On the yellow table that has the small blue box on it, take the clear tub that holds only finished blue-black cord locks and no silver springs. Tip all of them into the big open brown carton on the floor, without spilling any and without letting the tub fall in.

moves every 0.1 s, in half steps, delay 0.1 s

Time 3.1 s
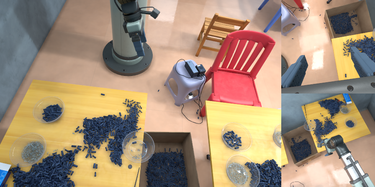C558 R511644397532593480489482402094e492591434

hold
R491502498500504498500
R476504496500512494500
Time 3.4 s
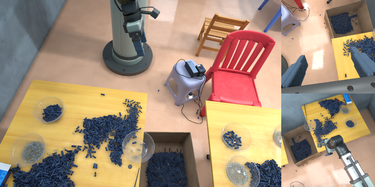C558 R510644397532592479488482402094e492591434

R459504494499520490500
R445506493499526486500
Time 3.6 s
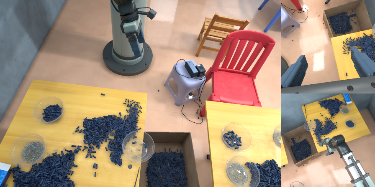C558 R506644397534591477481483403094e487592435

R434508492498530484500
R430508491499534482500
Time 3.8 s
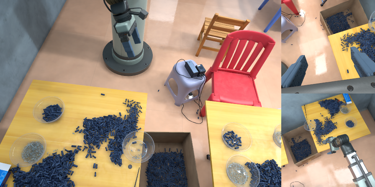C558 R499645396536589472469483406094e480594437

R429508489499534482500
R427510490498534482500
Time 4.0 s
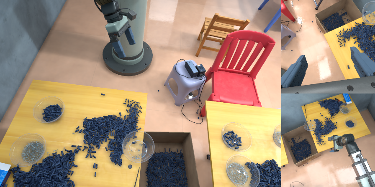C558 R491646395539586467456486411094e473596438

R427510490498534482500
R427510490498534482500
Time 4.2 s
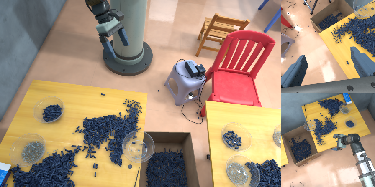C558 R483647394540583461444488418094e465599441

R427510488500534484500
R425510488500534484500
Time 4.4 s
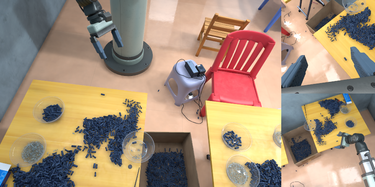C558 R476648393540580456434492425094e459601442

R425510488498532482500
R427512490498532482500
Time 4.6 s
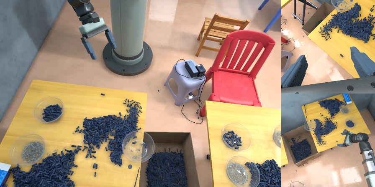C558 R465650392540576449423498436094e452603444

R423512489499534482500
R425512488499534482460
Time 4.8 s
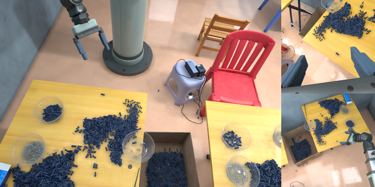C558 R459651391539574445417502444094e446606446

R423516489499534482460
R423518489500534484460
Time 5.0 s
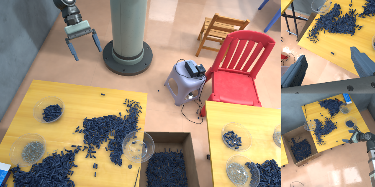C558 R451652390537571440411508455094e440609447

R420518487500534484500
R418520486500534484500
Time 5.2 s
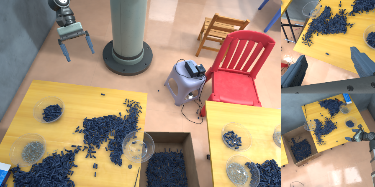C558 R442654389533568435407514467086e434612448

R420524485500532484460
R416526484501534481460
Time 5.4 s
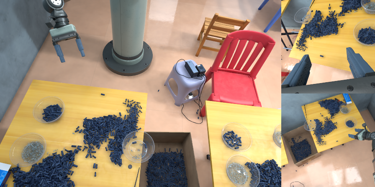C558 R434657387530566431405520478068e428615448

R415530482501536481460
R417534480502534483468
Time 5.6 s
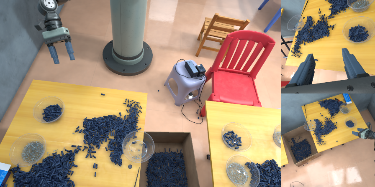C558 R422661385524564427404529494046e422618448

R416540476504532483500
R415548472504534483500
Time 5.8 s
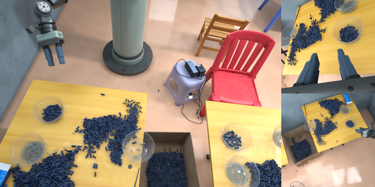C558 R413665382520564425407536505028e416623446

R419552465504534483500
R421562456504532483500
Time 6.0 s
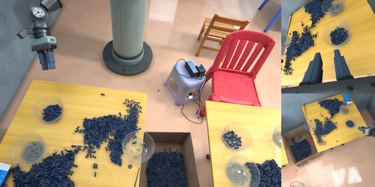C558 R406670380516563424410540515027e411628443

R435564448502526485500
R451564444501522489500
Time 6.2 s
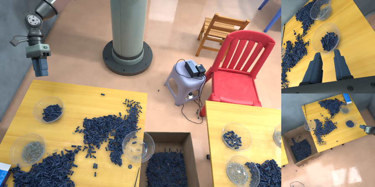C558 R397678373511563423415546526027e405634438

R468556448500516494500
R482546455501508496500
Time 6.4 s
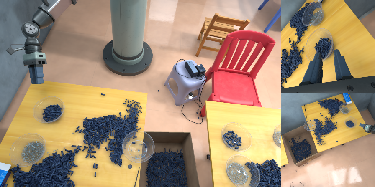C558 R394683368509563423417548530027e403640433

R493526473501504498500
R497510488
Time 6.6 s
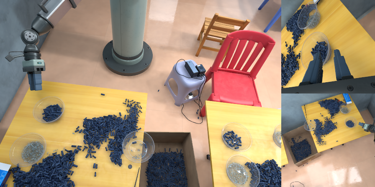C558 R393687365508563423418549531027e402643429

hold
hold
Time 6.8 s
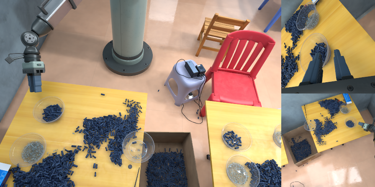C558 R393687365508563423418549531027e402643429

R501500498
R504512484
R506526467
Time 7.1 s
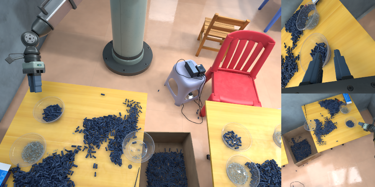C558 R394688363508563423418549531027e402644428

R508534457
R507536455
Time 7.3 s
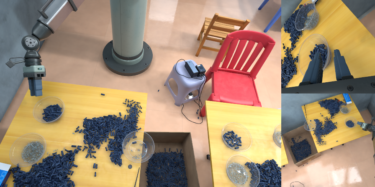C558 R395692358508563423418549531027e403647423

R506536457
R505532462500500500497
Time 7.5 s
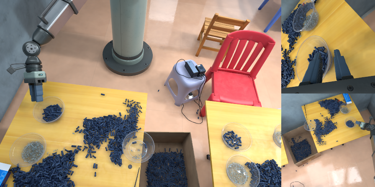C558 R395695354508563423418549531027e403651419

R505524470
R505518478
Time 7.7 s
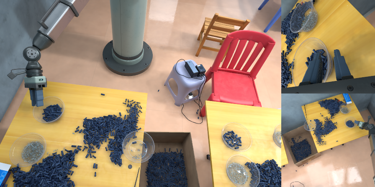C558 R395698350508563423418549531027e403654415

R501508489
R499504496500500500496
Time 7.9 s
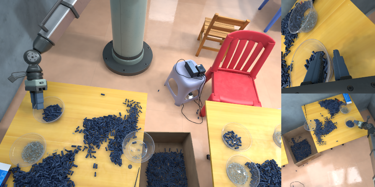C558 R396699349508563423418549531024e403655414

hold
R500500502500500500497
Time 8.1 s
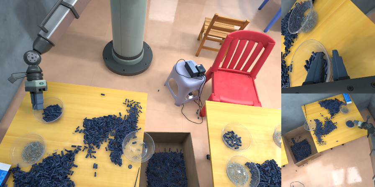C558 R395699349508563423418549531017e403655414

hold
R500500500500500500497
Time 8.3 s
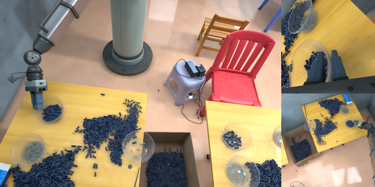C558 R396699349508563423418549531017e403655414

hold
R500500500500500500497
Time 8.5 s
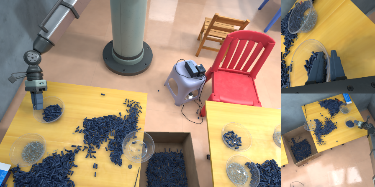C558 R396699349508563423418549531011e403655414

hold
R500500500500500500497
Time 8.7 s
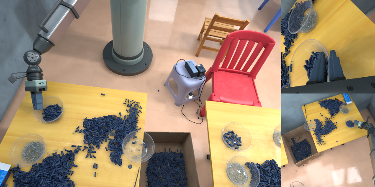C558 R396699349508563423418549531010e403655414

hold
hold
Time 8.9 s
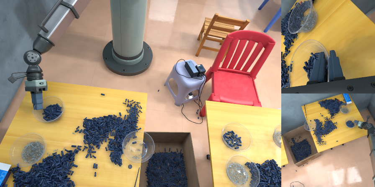C558 R396699349508563423418549531010e403655414

hold
hold
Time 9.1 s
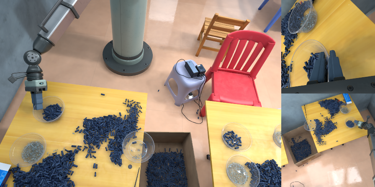C558 R396699349508563423418549531010e403655414

R498486499
R498470499
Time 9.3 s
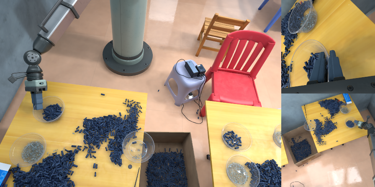C558 R395697349508563423418549531010e403654414

R500454500
R507446502
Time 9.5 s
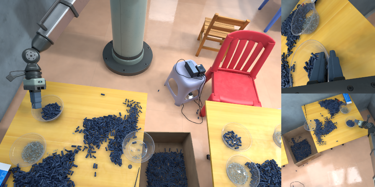C558 R395694349508563423418548531010e403650414

R517448508
R524460513500498500500
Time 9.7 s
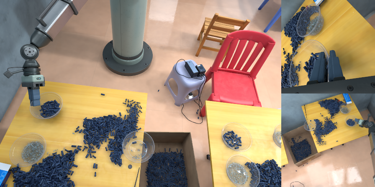C558 R397688350508563423418548531010e404644415

R519478510
hold
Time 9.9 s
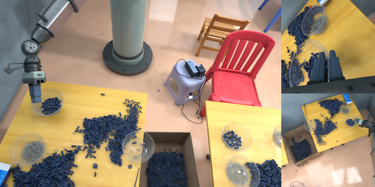C558 R399685351509563423418548531010e406642416

R500500500
hold
R502498501
R517490508
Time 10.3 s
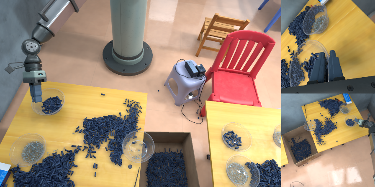C558 R399685351509563423418548531010e407642416

R534480518500498500500
R555472529
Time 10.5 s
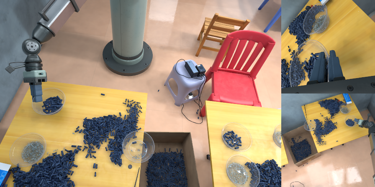C558 R402684352509563423418548531010e409640418

R574470539500496500500
R588474546500494500500
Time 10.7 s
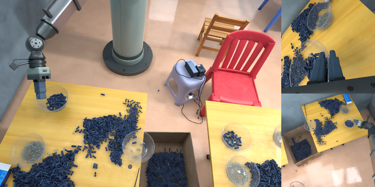C558 R408681355509563423418548530010e416637422

R595478550500494500500
R600482553500494498500
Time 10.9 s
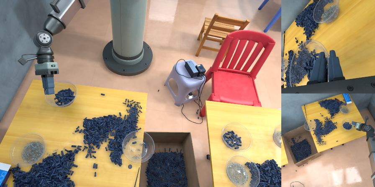C558 R421678362511563424417548528010e425635427

R596488552500494498500
R600492553500494500500
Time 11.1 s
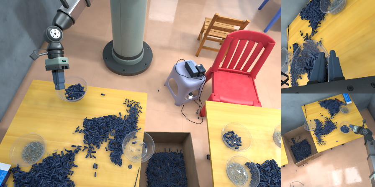C558 R431676367513563424417549526010e434633433

R598496554500494500500
R597498556500492500500
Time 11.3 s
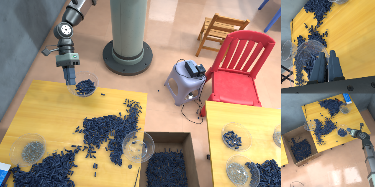C558 R442676373515563424416548524010e443632439

R596500554500492500500
R601504555500492500500
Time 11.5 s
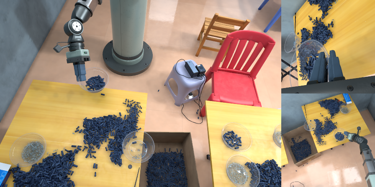C558 R450676377516563424415548522010e451632445

R596506554500492498500
R598508554500492498500
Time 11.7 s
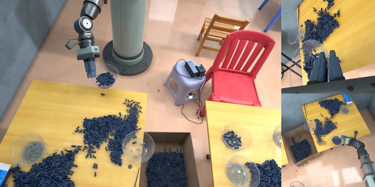C558 R461676383518563425415548520010e459632450

R598512554500492500500
R598516552500492500500
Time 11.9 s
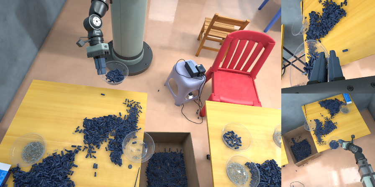C558 R474677390521563425414548517010e467633456

R600520551500492500500
R599524547500492498500
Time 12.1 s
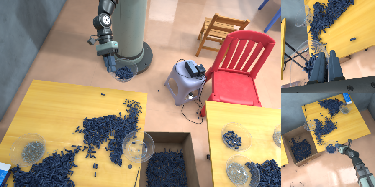C558 R485680395523563426413548514010e475634461

R598530545501490498500
R597534541502490500500
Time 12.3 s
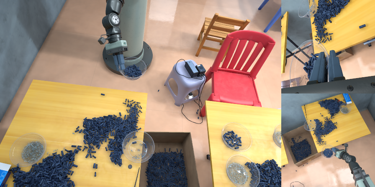C558 R496683400525563427413549512010e483637465

R596538538500492500500
R597542533500492500500
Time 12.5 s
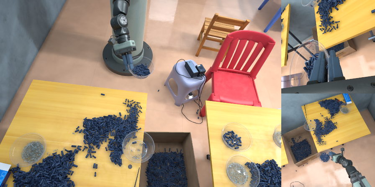C558 R506687404527563427413548509010e491640468

R598546527500492500500
R596550521500492500500
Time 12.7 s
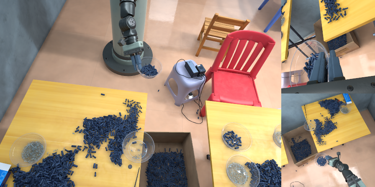C558 R514691406529563428413548507010e498644470

R596554513501492498500
R594558503501492498500
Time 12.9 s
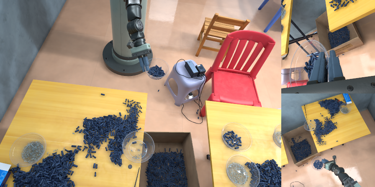C558 R528698408531563429413548504010e506649470

R589562492500492500500
R587566476500492500500
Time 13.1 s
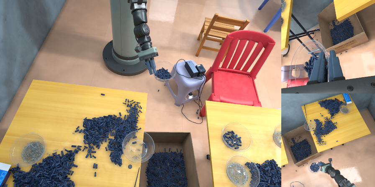C558 R537704407533563430412548502010e513655468

R578568464500492500500
R566572452501492504500
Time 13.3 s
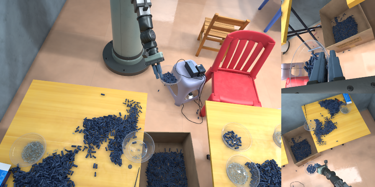C558 R544710404534563430412548500010e520662463

R554574443501492506500
R542580436500490508500
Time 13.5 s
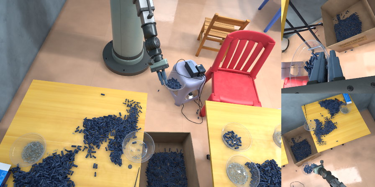C558 R550718399535564431412547498010e525669456

R528582431499490513500
R519580427500488515500
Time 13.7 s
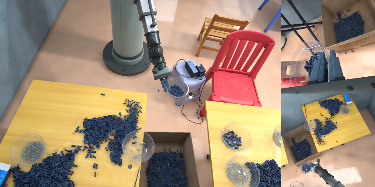C558 R554727392535565433410544495010e528677448

R513578422498488517500
R508574418498488517500
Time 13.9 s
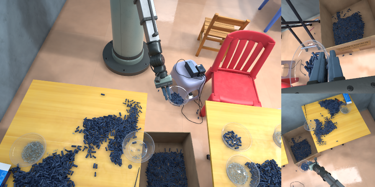C558 R556735384535567434408538490010e530684439

R506570416496488517500
R505564414496490517500
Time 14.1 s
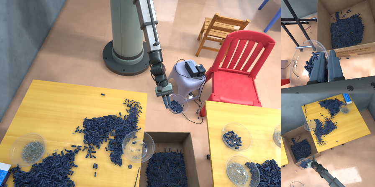C558 R557745372533569435406530484010e532691429

R507562412496490516500
R507560405496488516500
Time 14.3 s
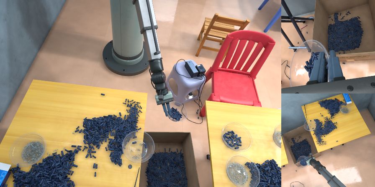C558 R557750365531570435405525482010e533698419

R506556408496488516500
R505550412496490516500
